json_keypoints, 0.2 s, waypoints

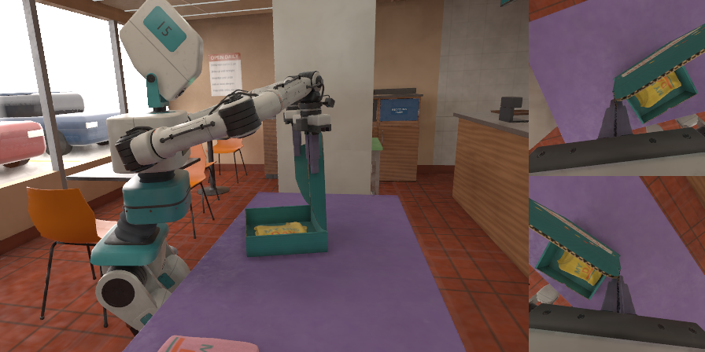R 544 -148 284, 4 0 -100, 42 -91 2, 2. L 547 152 283, 4 0 -100, -43 -90 -2, 2. Base. Camera 321 -1222 529, 6 97 -23, 100 -8 -4
{"right": {"points": [539.6, -148.2, 403.5, 539.5, -138.4, 283.4, 548.9, -158.3, 283.8]}, "left": {"points": [542.2, 152.2, 402.7, 541.8, 142.2, 282.6, 551.4, 162.1, 283.0]}, "base": [0.0, 0.0, 0.000]}

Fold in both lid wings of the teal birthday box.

{"right": {"points": [537.4, -141.1, 403.5, 538.6, -130.9, 283.4, 545.0, -153.1, 283.8]}, "left": {"points": [539.6, 145.8, 402.7, 540.6, 134.4, 282.7, 547.2, 156.5, 282.9]}}
